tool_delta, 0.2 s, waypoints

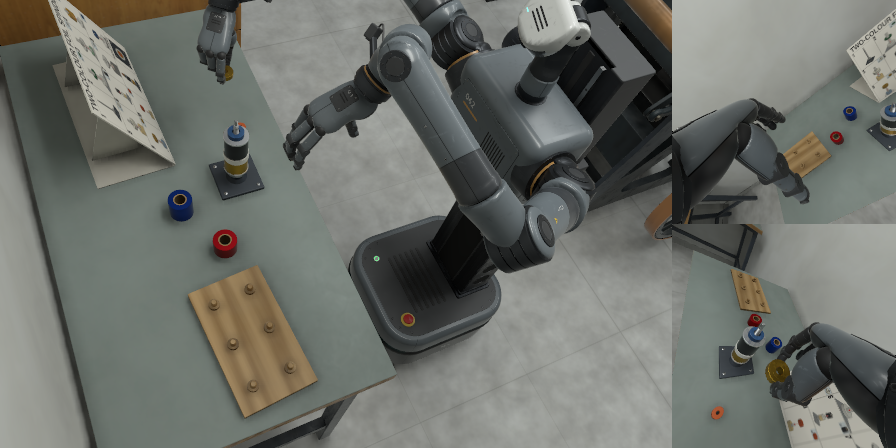R -114 1018 964, 1 100 -1, -27 -1 -96, 18, tips 17 23 124, 26 69 125, 6 45 63, -14 42 56. L 91 822 641, 0 100 0, 91 0 41, 96, tips 17 13 122, 29 -106 123, 6 -107 125, -18 -107 121. Base. Camera 2058, 12 86 50, 99 -14 0

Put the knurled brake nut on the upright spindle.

R508514495500500481485t502517496i499483496m500500500r500500500 L500500500 B500500500
